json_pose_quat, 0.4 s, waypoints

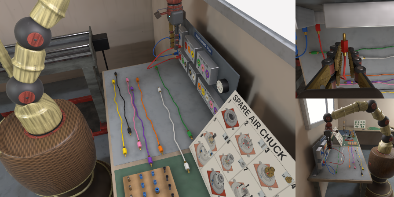R 733 66 977, 2 -1 -100, -18 -98 0, 12. Base. Camera 256 -801 1506, 24 71 -66, 91 -40 -9
{"arm": {"position": [0.733, 0.066, 0.977], "rotation": [0.003, 0.996, -0.093, 0.009], "gripper": 0.012}, "base": [0.000, 0.000, 0.000]}

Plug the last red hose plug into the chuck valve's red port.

{"arm": {"position": [0.748, 0.066, 0.975], "rotation": [0.032, 0.996, -0.089, 0.005], "gripper": 0.000}}
